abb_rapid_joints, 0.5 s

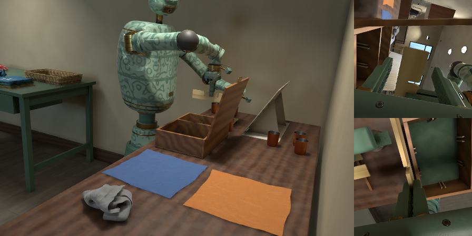R joints 102 20 -103 107 121 -94 117, 400 -41 208, 0 -1 -100, -4 -100 1, 4. L joints 45 27 -55 78 -57 62 -21, 480 -12 194, -3 -100 1, 0 1 100, 66. Torso joints 384. Base. Camera 846 -1551 516, -37 89 -28, 91 40 7
T_ROB_R: MoveAbsJ [102.1,19.6,-103.0,107.2,121.4,-93.6,117.0], vmax, fine, tool0;
T_ROB_R: g_MoveTo 3.7;
T_ROB_L: MoveAbsJ [44.8,26.6,-55.5,78.0,-57.0,61.7,-21.2], vmax, fine, tool0;
T_ROB_L: g_MoveTo 65.9;
Set_torso [383.5];
Set_base [0.0,0.0,0.0];

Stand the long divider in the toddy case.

T_ROB_R: MoveAbsJ [102.3,23.2,-103.5,109.9,120.7,-93.5,116.1], vmax, fine, tool0;
T_ROB_R: g_MoveTo 0.0;
T_ROB_L: MoveAbsJ [44.3,38.3,-58.6,91.2,-59.8,47.5,1.1], vmax, fine, tool0;
